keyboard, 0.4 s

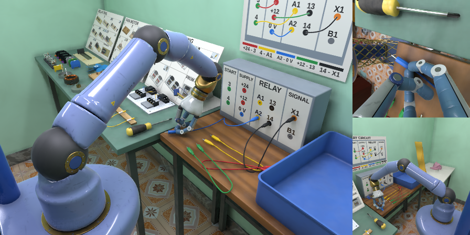R -8 566 876, -50 85 -15, 82 52 25, 13, tips 0 28 102, 7 -2 142, -7 -1 142. Base. Camera 582, -1 50 86, 100 2 0

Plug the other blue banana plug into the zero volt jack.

> d4 r28 e2 l3 z2
